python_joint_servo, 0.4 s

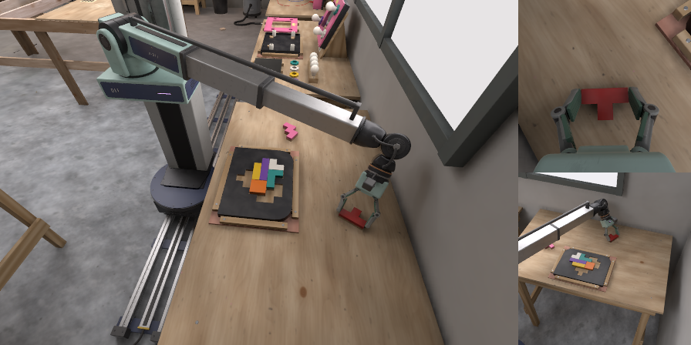R joints -66 84 266 270 -35 -90 100, 558 838 22, 50 -31 -81, -52 -85 0, 76. Torso joints 647. Camera 977 604 642, -67 -8 -74, -11 99 0
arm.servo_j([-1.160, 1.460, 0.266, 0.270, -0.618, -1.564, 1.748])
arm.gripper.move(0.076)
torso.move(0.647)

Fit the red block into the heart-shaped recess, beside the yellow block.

arm.servo_j([-1.159, 1.502, 0.242, 0.246, -0.627, -1.509, 1.599])
arm.gripper.move(0.065)
